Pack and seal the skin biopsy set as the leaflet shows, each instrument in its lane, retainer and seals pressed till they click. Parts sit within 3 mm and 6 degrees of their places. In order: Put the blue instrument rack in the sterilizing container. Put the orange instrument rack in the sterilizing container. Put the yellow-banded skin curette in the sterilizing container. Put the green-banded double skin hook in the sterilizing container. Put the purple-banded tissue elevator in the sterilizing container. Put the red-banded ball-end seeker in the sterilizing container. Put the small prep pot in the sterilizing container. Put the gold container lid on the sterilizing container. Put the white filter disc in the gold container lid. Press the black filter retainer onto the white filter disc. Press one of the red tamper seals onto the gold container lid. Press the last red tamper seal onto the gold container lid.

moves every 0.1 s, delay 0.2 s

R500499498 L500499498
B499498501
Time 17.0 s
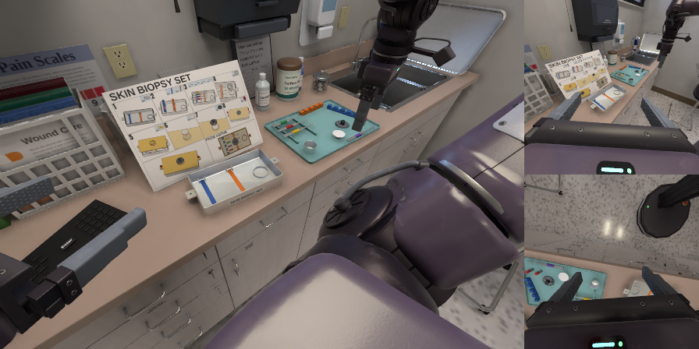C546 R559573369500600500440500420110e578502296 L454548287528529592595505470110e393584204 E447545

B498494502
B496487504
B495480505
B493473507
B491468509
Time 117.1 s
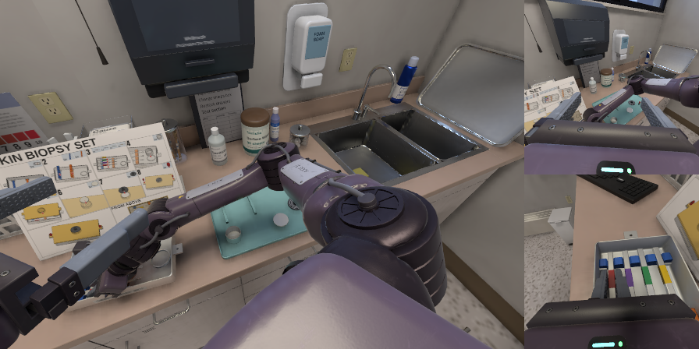C546 R392653297429567477470502595020e509588342 L454549287528529592595505470110e394583204 E447545

hold
hold
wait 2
R501493499
R501486499
R501479500
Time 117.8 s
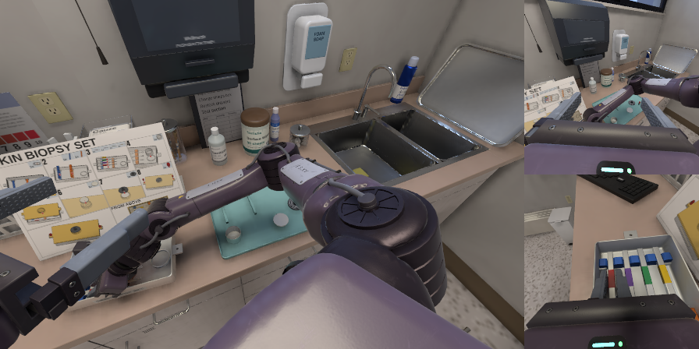C546 R392653297429567477470502595015e510588343 L454549287528529592595505470110e394583204 E447545

R503475500500500500540
R512474505500501500540
R523476510501503500540
R535484515501504500540
R543492518500504500536
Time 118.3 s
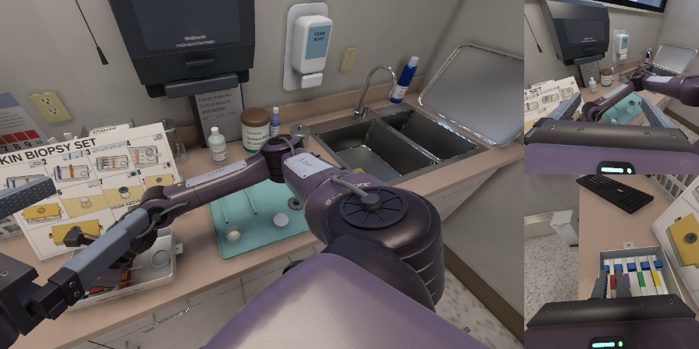C546 R396641299429567478472502596026e516582346 L454549287528529592595505470110e395583204 E447545

R547496520500504499500
R547498520500504499500
R546499520500505500500
R546500520500505500500
R546500520501505499500
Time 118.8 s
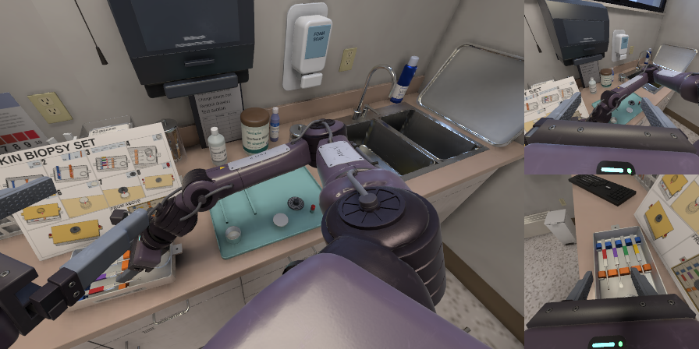C546 R419637309428567484480501598069e541575349 L454549287528529591595505470110e394584204 E447545

R546500519501505499500
R546500519500505499500
R546500520500505499500
R545501519501505500500
R544501519501504500500
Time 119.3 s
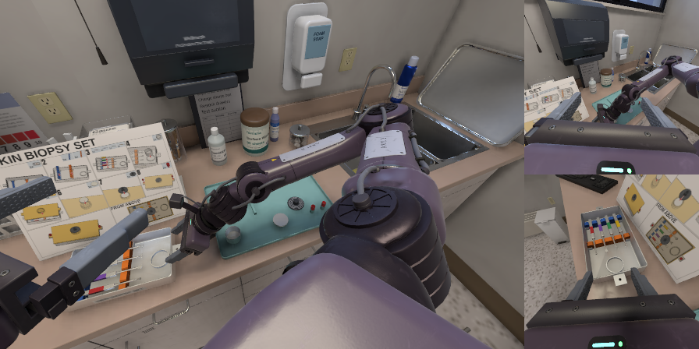C546 R445637321428568492490501599069e567561342 L454549287528529591595505470110e394584204 E447545

R541501518500504499500
R538502516500504499500
R533503514500503500500e517482482
R529504512500502500500e514488484
R524506510501502500500e509491489
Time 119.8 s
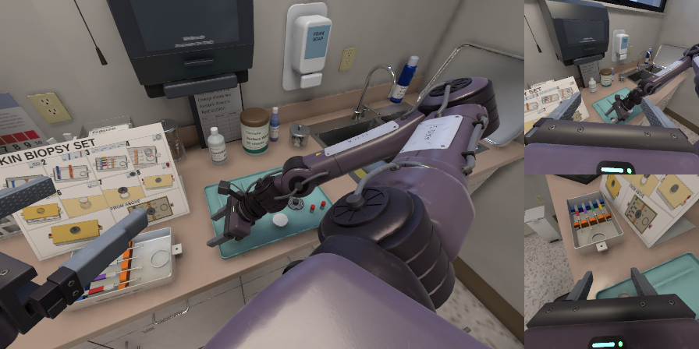C546 R467638332428569498498500600069e581546331 L454549287528529591595505470110e394584204 E447545

R519508507501502500500e503493495
R511510503
R504511500500501500500
R500507499
hold
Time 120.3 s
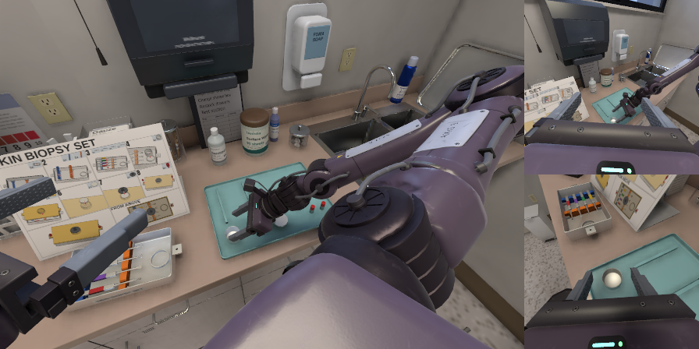C546 R477643337428569501501500600069e583544329 L454549287528529591595505470110e394584204 E447545

hold
hold
hold
hold
R499499498
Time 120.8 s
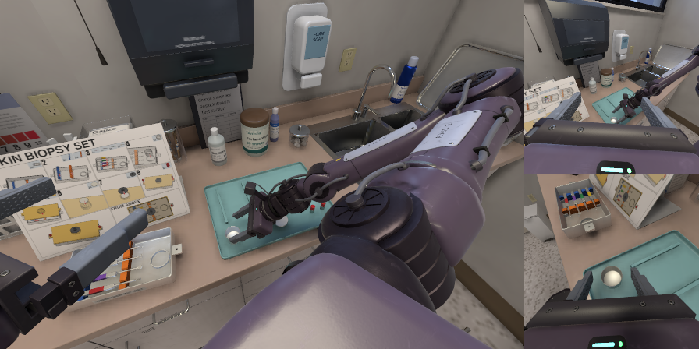C546 R477644337428569501501500600069e583544329 L454549287528529591595505470110e394584204 E447545

hold
hold
hold
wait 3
R499504499500500499500
R497510499
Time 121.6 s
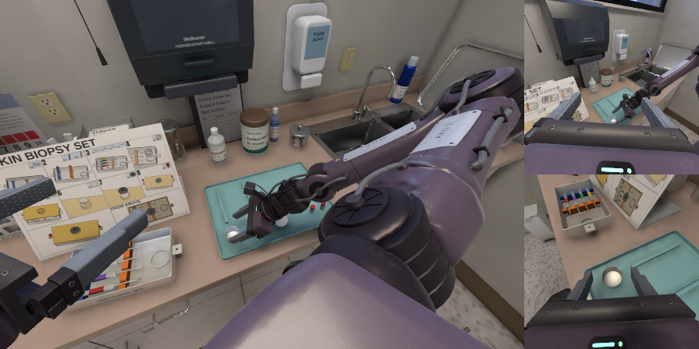C546 R477644336428569501501500600069e582545329 L454549287528529591595505470110e394584204 E447545

R496512498
R496512499
R496510499
R497509498
R498506499
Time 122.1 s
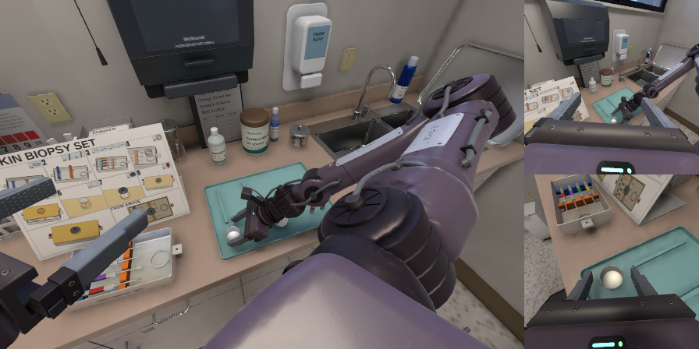C546 R474650336428570501501500600069e579549333 L454549287528529591595505470110e394584204 E447545

R499504499500500500500
R500502499
hold
hold
R500499498500500500460
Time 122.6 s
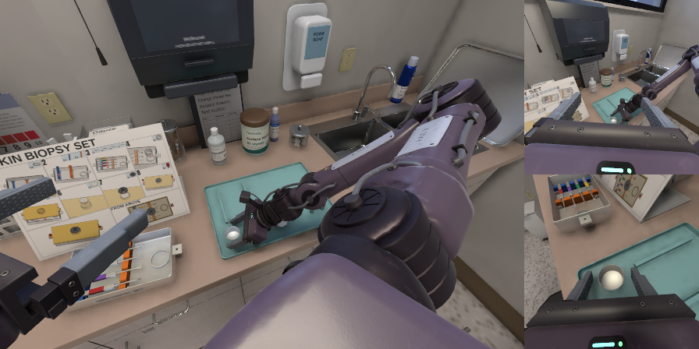C546 R474653336428570501501500600069e578551334 L454549287528529591595505470110e394584204 E447545

R500499498500500500460
R500499499500500500460
hold
R500499499500500500460
R500499499500500500460
R500499499500500500490
R500499498500500500490
R500499498500500500490
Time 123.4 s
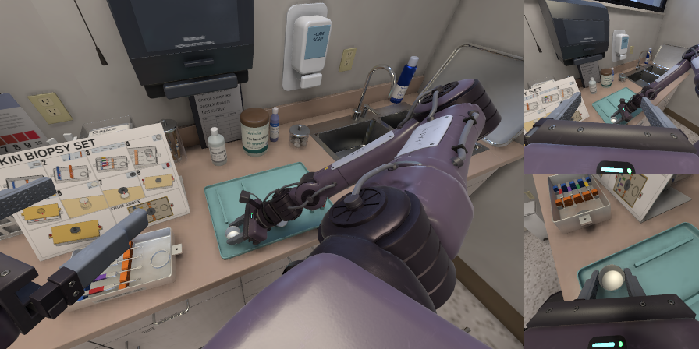C546 R474653336428570500501501600044e578551334 L454549287528529591595505470110e394584204 E447545

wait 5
R500495499
R501491499
R501486499
R499481498
R490474495501499500500
R480471492501497500500
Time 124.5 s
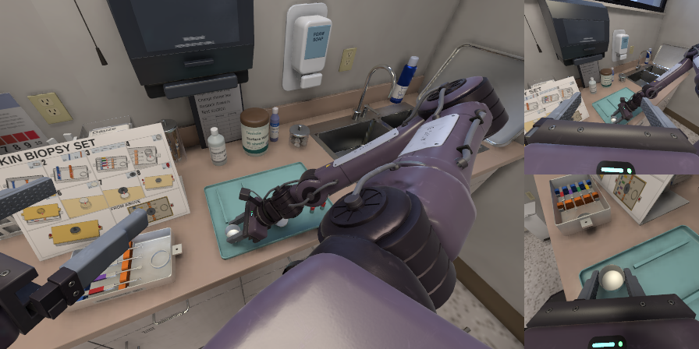C546 R474648336428570500501501600044e580548332 L454549287528529591595505470110e394584204 E447545

R467478488500496500500
R456488484500496500500
R451495483500496500500
R451497483500496500500
R453499483500496500500
